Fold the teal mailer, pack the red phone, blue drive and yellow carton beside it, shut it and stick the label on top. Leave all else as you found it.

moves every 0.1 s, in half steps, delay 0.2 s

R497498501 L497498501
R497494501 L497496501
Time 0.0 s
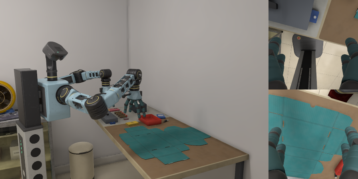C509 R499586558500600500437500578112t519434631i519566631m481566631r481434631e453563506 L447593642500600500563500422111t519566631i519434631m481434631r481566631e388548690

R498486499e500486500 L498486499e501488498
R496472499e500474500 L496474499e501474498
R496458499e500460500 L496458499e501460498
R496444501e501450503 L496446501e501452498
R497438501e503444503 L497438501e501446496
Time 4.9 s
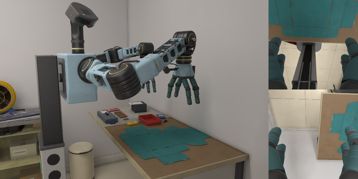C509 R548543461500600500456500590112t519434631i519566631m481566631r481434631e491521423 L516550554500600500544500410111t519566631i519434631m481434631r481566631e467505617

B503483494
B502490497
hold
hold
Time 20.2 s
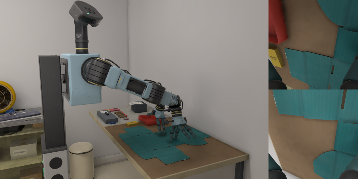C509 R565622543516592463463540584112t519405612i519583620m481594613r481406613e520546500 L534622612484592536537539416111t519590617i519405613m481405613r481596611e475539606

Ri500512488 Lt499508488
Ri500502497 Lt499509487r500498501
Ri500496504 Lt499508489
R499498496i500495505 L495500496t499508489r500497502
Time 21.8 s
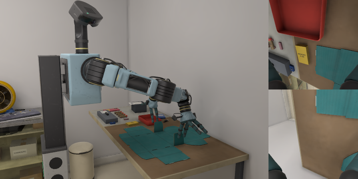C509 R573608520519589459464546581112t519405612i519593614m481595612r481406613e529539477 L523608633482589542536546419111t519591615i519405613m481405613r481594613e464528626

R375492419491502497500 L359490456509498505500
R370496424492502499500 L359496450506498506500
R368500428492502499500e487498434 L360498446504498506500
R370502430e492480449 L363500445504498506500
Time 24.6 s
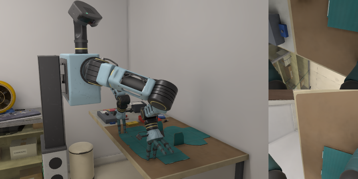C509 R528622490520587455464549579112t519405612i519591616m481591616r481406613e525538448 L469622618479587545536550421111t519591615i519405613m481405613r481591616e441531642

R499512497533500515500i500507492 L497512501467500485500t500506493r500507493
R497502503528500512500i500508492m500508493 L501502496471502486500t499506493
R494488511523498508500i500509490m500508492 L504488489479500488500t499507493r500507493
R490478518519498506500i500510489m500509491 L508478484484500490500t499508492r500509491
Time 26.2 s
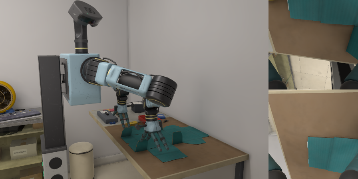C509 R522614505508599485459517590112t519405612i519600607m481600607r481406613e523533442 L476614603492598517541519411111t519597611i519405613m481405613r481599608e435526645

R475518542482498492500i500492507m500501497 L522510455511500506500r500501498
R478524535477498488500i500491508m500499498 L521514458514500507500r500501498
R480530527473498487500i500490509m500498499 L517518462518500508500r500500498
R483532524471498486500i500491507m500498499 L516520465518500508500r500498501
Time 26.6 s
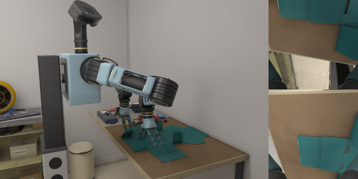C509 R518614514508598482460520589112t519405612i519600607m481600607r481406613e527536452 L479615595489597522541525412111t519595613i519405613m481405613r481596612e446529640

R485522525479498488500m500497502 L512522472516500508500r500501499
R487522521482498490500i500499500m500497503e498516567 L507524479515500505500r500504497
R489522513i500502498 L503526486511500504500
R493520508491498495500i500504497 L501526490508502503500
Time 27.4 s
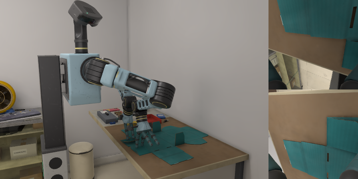C509 R515621520517592464462540583112t519405612i519589617m481595613r481406613e528543472 L483622588483591537538540417111t519595612i519405613m481405613r481594613e461535627

Ri500508493m500499501 L498502499
Ri500508492 Lt499499501
R508494490498496499500i500509491 L491490495500496500500t499486509i500514509m500514509r500487508
R524476472502488501500i500509490 L481468483496488499500e497484509
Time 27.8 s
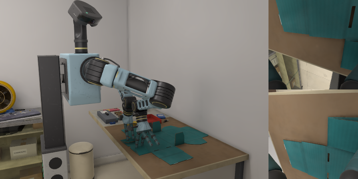C509 R515621520517592464461540583112t519405612i519590617m481595612r481406613e528543472 L483622588483592537539540417111t519595613i519405613m481405613r481594613e461536627

R539458454506486502500i500508491 L470452490494484498500t500487508r500488508
R542448440506490502500i500500499 L464444513494488498500t500488508i500510506m500510506r500488508
R540452431i500498502 L458450543496494499500t500488508i500510506m500510506r500488508
R544462422i500496504 L454460567500498500500t500488508i500513508m500513508r500488508
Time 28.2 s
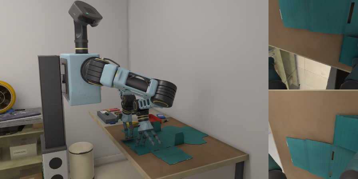C509 R518619516518592466457538582112t519405612i519597610m481595613r481406613e529540467 L481619586482592534543538418111t518582621i519418621m481418621r481583621e460534629

R547466419491500495500 L451466581507500504500t500487505i500513507m500513507r500486506
R547466419482500490500e492466451 L451466582518500510500t500487503i500512505m500512505r500486504
R563464428475500485500 L483470575520500511500t500488501i500511503m500511503r500487502
R593466443475500485500 L537480565510500508500t500490500i500512501m500512501r500488501
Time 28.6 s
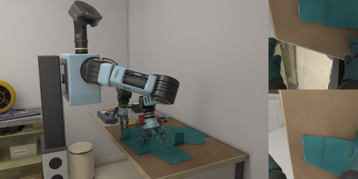C509 R525612504518593468455537581112t519405612i519595612m481594613r481406613e527533452 L474611595482593533545537419111t518568630i519430629m481430629r481570629e450528638

R626472452477500488500 L591492544496500499500t500496500i500511500m500511500r500495500
R648478456482500490500 L621500516484500490500t500497500i500504500m500504500r500496500
R654486451484500490500 L624504477475500485500i500504500m500504500r500497500
R651494448488500492500 L614506438469500481500t500486501i500519502m500519502r500479502
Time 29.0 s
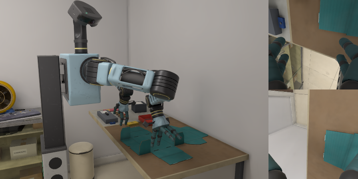C509 R539606493524587456458550576112t519405612i519595613m481594613r481406613e527528447 L477608607478590538544544421095t518554631i519443631m481443631r481556631e447524640

R624510453490500492500 L599510407465500478500t500499500i500502500m500502500r500499500
R585532468 L588512391463500477500t500490501i500516501m500516501r500484501e546520465
R546538484 L582520384463500477500t500507499i500493498m500493498r500508498
R518530496 L578530383463500477500t500505499
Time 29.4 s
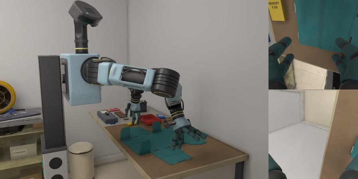C509 R563605485527582450460557572112t519405612i519595613m481594613r481406613e527526447 L497609599486596524547527416076t518547632i519454633m481454633r481545633e454526636

L572546387470500481500
L564564393479500487500
R498500499 L553572408
L540570427
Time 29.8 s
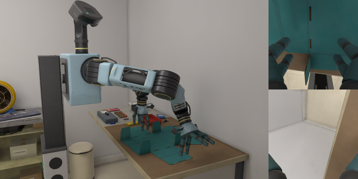C509 R569610483528581449461559571112t519405612i519595613m481594613r481406613e527529449 L510614580496600505549506413086t518552631i519449631m481449631r481551631e461531628

L526554450
L512532472
hold
hold
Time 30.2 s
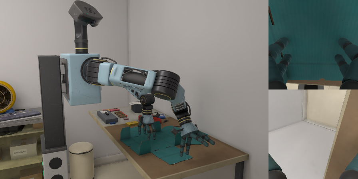C509 R570610482528581449461559571112t519405612i519595613m481594613r481406613e527529449 L518625567499600500549501413089t518553631i519448631m481448631r481552631e468539617

L496500499501500498500
hold
hold
L498498499
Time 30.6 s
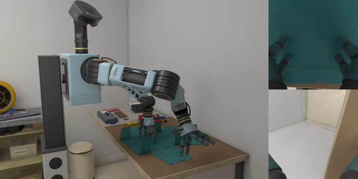C509 R569610483529581449461559571112t519405612i519595613m481594613r481406613e527529449 L518626566500600500549500413089t518553631i519448631m481448631r481552631e469541616

hold
hold
R497498503
hold
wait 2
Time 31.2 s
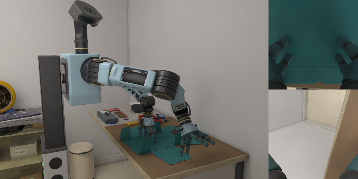C509 R569610483528581449461559571112t519405612i519595613m481594613r481406613e527529449 L518626566500600500549500413089t518553631i519448631m481448631r481552631e469540616

R497522501 L497516501
R496544501e505516523 L497528503
R496556501 L497528503
R496548505
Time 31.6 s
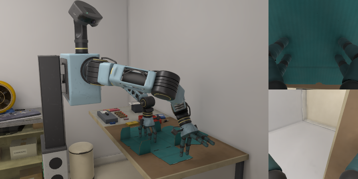C509 R569612483528581449461559571112t519405612i519595613m481594613r481406613e527529449 L518627566500600500549500413089t518553631i519448631m481448631r481552631e469541615

R492532512
R489516520
Li500499501m500499501
R494502511502500501500 Lr500501501
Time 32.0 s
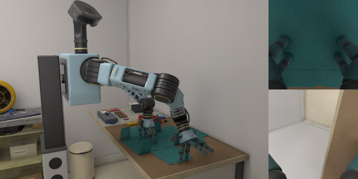C509 R568620483528581448461559571112t519405612i519595613m481594613r481406613e528532453 L518629566500600500549500413089t518553631i519448631m481448631r481552631e469542615

R499508502511500506500m500502498
R504514495521500512500i500503497m500503497 Lt501501500
R505520491530500517500i500504496m500504496 Li500499500r500502500
R506522489533500520500i500505495m500505495
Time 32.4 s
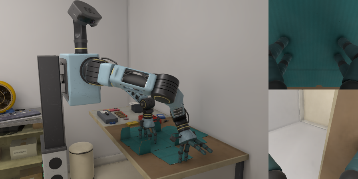C509 R568620485527583451460556573112t519405612i519591616m481591616r481406613e528533454 L518629566500600500549500413089t518553631i519447631m481447631r481552631e469542615

R505522491535500521500i500506494m500506494 Lm500499500
R504520495537500521500 Lt499500500r500503500
R500512500536500519500i500507494m500506494
R498502506532500517500i500507493m500507493
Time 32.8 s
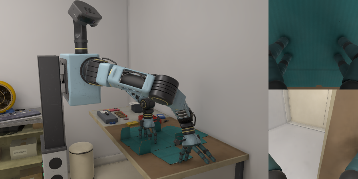C509 R569625483517593467455537581112t519405612i519592615m481592615r481406613e526533447 L518629565500600500549500413090t519553631i519447631m481447631r481552631e469542615

R494484513523500512500i500508492 Lr500504500
R488468521516500508500i500509491m500508492
R483458532513500506500i500509490m500509491
R480458533511500506500i500510490
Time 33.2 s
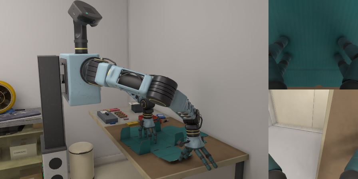C509 R569625483509598483453519586112t519405612i519591616m481591615r481406613e523532441 L518629566500600500549500413090t518553631i519446631m481446631r481552631e469542615

R490476516506500502500i500509490m500508491 Li500502500r500505500
R505500491496500499500i500508490m500507492 Lm500503501
R515528474486500493500 Li500503501
R517542470479500488500i500502498m500499501e511510525 Lt501500500i500503501m500503501
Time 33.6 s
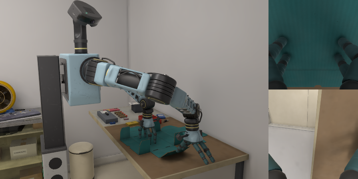C509 R567619486507599489452513587112t519405612i519595612m481598610r481406613e522530439 L518629566500600499549499413092t518553631i519445631m481445631r481552631e468542615

R512542479481500487500i500498502m500497503 Li500503501
R504532493485500489500i500496503m500496504 Lm500503500
R495518509i500496504 Li500504500m500504500
R487508519i500498502 Lr500505499
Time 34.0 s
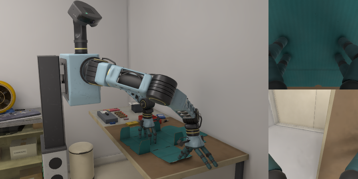C509 R570626482512597479453524585112t519405612i519597610m481597611r481406613e523532441 L518629566500600500549500413092t519553631i519445631m481445631r481553631e468542615

R486502523502500501500 Li500505501m500504501
R489498520507500504500 Lm500504501
R489490520512500508500i500503497
R489482520516498510500i500506495m500505495 Li500506501m500505501
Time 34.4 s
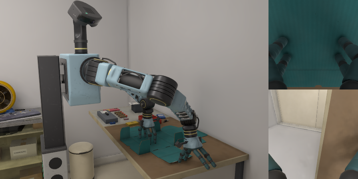C509 R569627484514596477454527585112t519405612i519591616m481591616r481406613e524533444 L518629566500600500549500413091t519553631i519445630m481446631r481554631e468542615

R486466523516498510500i500508493m500507493 Lm500506501r500501500
R485454526516498510500i500511490m500510491 Lt500502500r500499500
R479442535514500509500i500513488m500512489 Li500506501m500507501
R474434544513500506500i500514486m500513488 Lt499502501r500497501
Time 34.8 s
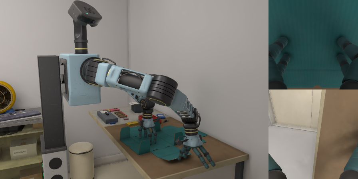C509 R568624485509598484453518586112t519405612i519587620m481587619r481406613e523532442 L518629566501600500549500413089t519552631i519446631m481445631r481557631e468542615

R470426551507500504500i500510489m500510489 Lt499503501r500497501
R468420557i500506493m500504495 Lm500506502r500496501
R461424565i500503496m500499500 Li500504501
R458432572i500502497m500498502e516476527 Lr500496500
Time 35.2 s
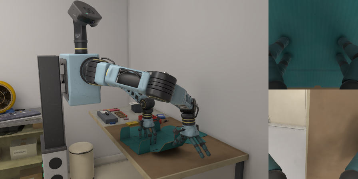C509 R563613493506599490452511587112t519405612i519598609m481598609r481406613e523529439 L518629566501600500549500413089t518553631i519448631m481447631r481555631e468542615

R454444579i500501498m500497503 Li500503501m500506501
R453456583i500501497
R451470582i500502496 Lt500502499i500502501
R454482579
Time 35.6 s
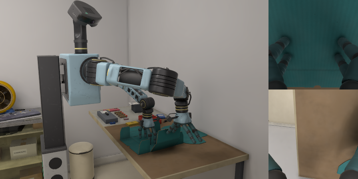C509 R557602505506599490452511587112t519405612i519596612m481595612r481406613e525525442 L518629566501600500549500413088t518553632i519449631m481447631r481552631e469542615

R459492571i500501497 Li500501501
R466498556i500504496 Lr500500501
R477500537i500506495 Lt501501500r500501501
Ri500506496 Lt501500500
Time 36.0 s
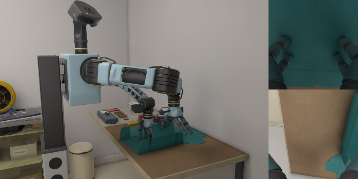C509 R550599517505599490452511587112t519405612i519589617m481594613r481406613e528525450 L518629566500600500549500413090t518554631i519448631m481448631r481551631e469542615

R496500507 Lt500499500r500502500
Li500501500m500504501r500503500
hold
Lt500499500m500503500
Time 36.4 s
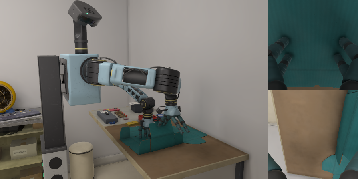C509 R548599521505599490452511587112t519405612i519594613m481594613r481406613e529526454 L518629566500600500549500413090t519554631i519448632m481449631r481551631e469542615

Lr500504500
Ri500500499 Li500500501
R500502500i500500499 Li500500501m500502501
Li500499500r500505500
Ri500500498 Lm500501501
Ri500500499
Ri500503497 Lm500500501r500506500
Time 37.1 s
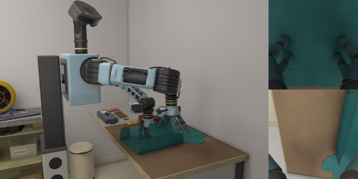C509 R548600521505599491452511587112t519405612i519594613m481595613r481406613e529526454 L518629566500600500549500413089t519553631i519448632m481449631r481551631e469542615

Lm500500501
Lm500499500
R505498491t500514509i500487508m500487509r500513509 Lt500488501i500511500m500510500r500491500
R515492475 Lt500487500m500510499r500490499
R529494451t500513508i500487508m500487508r500512507 Lt500488500i500511500m500511500r500489500
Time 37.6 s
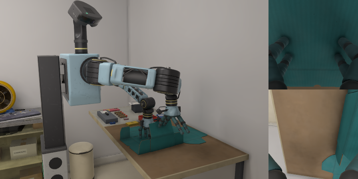C509 R548600521505599491452511587112t519405612i519591616m481595613r481406613e529526454 L518629566500600500549500413089t519553631i519447631m481449632r481552632e469542615

R543502424t500512508i500490507m500489507r500511507e483490445 L496514501t500488500i500512500m500512500r500488500
R552510410t500512508i500487508m500490506r500510506e478492440 L495496502t500487500i500513500m500513500r500487500
R553514406t500512508i500488507m500487508r500511507e476496441 L494466506t500487500i500513500m500513500r500487500
R549510413t500513505i500486505m500487507r500513507e476498447 L496434518t500488500i500512500m500512500r500488500
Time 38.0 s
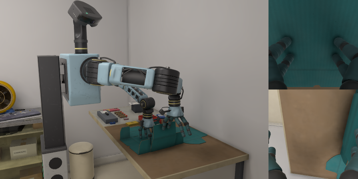C509 R552599514505599491452510587112t519421623i519577624m481580622r481419622e528525448 L518629566500600500549500413075t519544631i519453631m481453631r481547631e469542615

R542496421t500513503i500487502m500488505r500513505e478494454 L502408532501500496500t500495500i500510500m500510500r500490500
R521476450502500501500t500512501i500492501m500489502r500512503e485488470 L508408551504500493500t500496500i500505500m500505500r500495500
R491458495508500503500t500505500i500496500m500493501 L516422571508500488500i500505500m500505500r500495500
R459448545511500506500t500503500i500496500m500495500r500506501 L523436586509500486500t500492499i500511498m500511498r500489498
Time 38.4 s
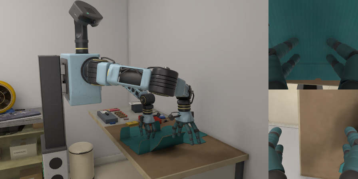C509 R561601499505599491452510587109t519437631i519562631m481567630r481432630e523524439 L518621568501600500549500413047t519530631i519467631m481467631r481533631e468537619

R439446587514500507500m500495500r500506500 L528448596510500484500t500499500i500502500m500502500r500498500
R425458614512500508500t500503500i500496501m500495501r500506501 L530454599510500484500t500492499i500512498m500512498r500488498
R423476632t500511501i500485502m500484503r500517503 L532456600510500482500t500503501i500497501m500497501r500503501
R422496640t500504501i500495501m500494501r500506501e541502603 L537468597510500484500
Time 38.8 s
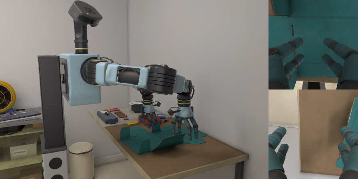C509 R557594502503600496451504587097t519443631i519556632m481558631r481441631e523522437 L522609580508600504549500413034t519525630i519475630m481475630r481525630e463530627

R426508644t500498500i500502499m500501499r500498499 L544490593
R426514644t500494499 L543518578504500493500t500502500
R427514644 L532540553
R427520644i500503499m500503499 L518542527
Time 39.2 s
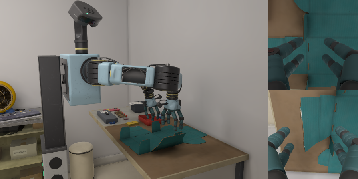C509 R545591525500600499451501587085t519449632i519549633m481550633r481450633e529522452 L529604596516598509549500413037t519528631i519474631m481473631r481527631e459527632

R428528642 L505530510
R436554624e486532628
R451590593
R470620557
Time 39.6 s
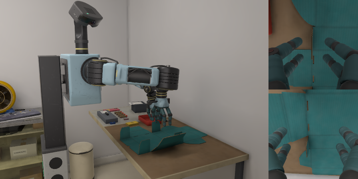C509 R535594549500600499451501587094t519445631i519555631m481555631r481445631e532526474 L534609603518598510549500413039t519528631i519473631m481472631r481528631e459530631

R484638528
R495630509
R498608499
R499576496
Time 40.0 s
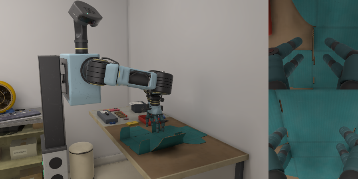C509 R528611562499600499451501587095t519445631i519555631m481556631r481445631e528534489 L534610604518598510549500413039t519528631i519473631m481472631r481528631e459530630

R499542496
hold
hold
hold
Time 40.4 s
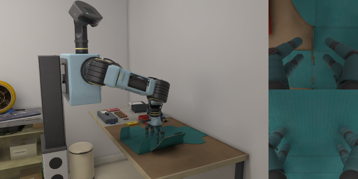C509 R528626562500600499451500587095t519445631i519555631m481556631r481445631e525542491 L534610604518598510549500413039t519528631i519473631m481472631r481528631e459530630

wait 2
R499500497
L499498497
R499498496
hold
R499498497
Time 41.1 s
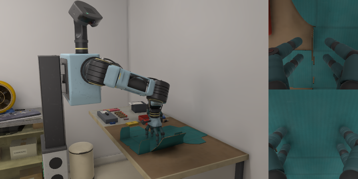C509 R528627562500600500451500587095t519445631i519555631m481556631r481445631e525542491 L534610603518598510549500413039t519528631i519473631m481472631r481528631e459530630

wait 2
R498518499e494504511 L498520499
R497534501 L498540499
R497534501 L498550499
L498544499
